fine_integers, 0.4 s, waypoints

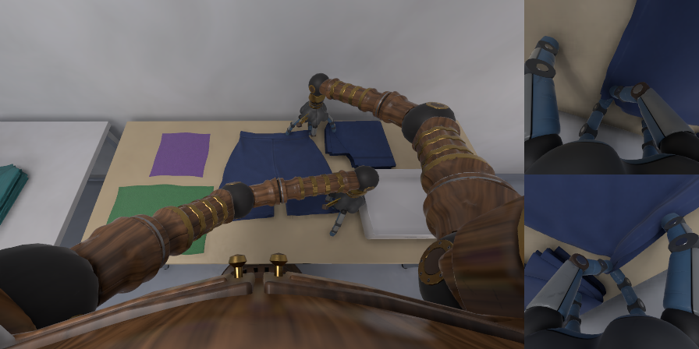R 789 -273 855, -1 -8 -100, 100 -1 -1, 0, tips 0 -11 173, 115 0 177, 1 9 172, -116 0 177. L 395 -343 817, 0 0 -100, 35 94 0, 0, tips 0 8 176, 119 0 176, -1 -10 176, -116 0 177. Base. Camera 102 -6 1704, 46 -1 -89, -3 -100 0
78899,-27314,85466,21944,21738,-995,0,0,-1069,17344,11540,40,17696,117,867,17179,-11568,2,17694,39545,-34303,81650,5544,30906,6,0,0,848,17603,11944,-30,17571,-57,-979,17563,-11635,-2,17689,0,0,0

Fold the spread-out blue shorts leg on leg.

79044,-26913,86404,22241,21471,-1008,0,0,725,16050,11575,35,17687,26,-1662,15202,-11576,2,17687,39448,-33948,83443,5319,30962,16,0,0,-1501,15832,11528,-30,17705,43,2325,14867,-11562,-1,17731,5,1,1
